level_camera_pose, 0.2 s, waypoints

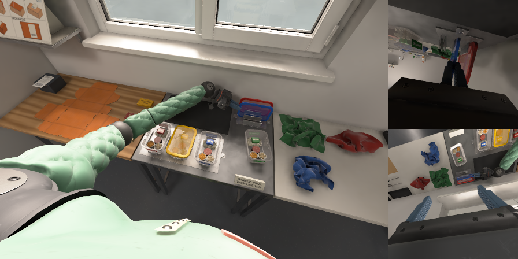R 402 115 486, 0 100 0, -97 0 26, 110. L 250 674 654, 87 42 -24, 26 0 97, 7. Head 15 53. Camera 1573, 0 80 60, 100 0 0
R600529372500600500403500526110 L563668414587542476526500597007 E500500

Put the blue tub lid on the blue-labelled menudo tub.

L562668414587542476526500597004
